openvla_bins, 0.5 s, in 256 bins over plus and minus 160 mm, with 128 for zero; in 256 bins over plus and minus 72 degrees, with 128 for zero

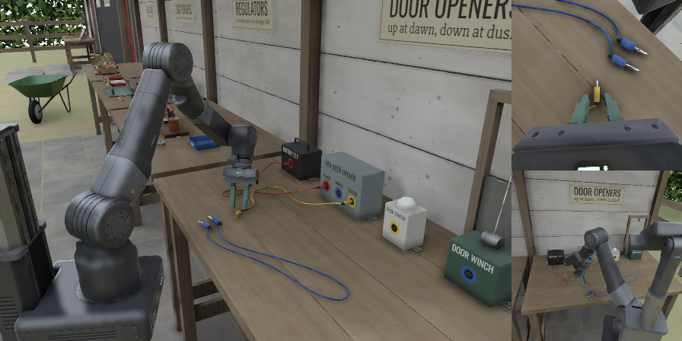R -55 114 1344, -7 100 0, -97 -7 22, 28. Base. Camera 630, -2 -93 -37

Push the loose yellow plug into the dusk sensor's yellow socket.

127 139 128 128 128 128 1 128 128 128
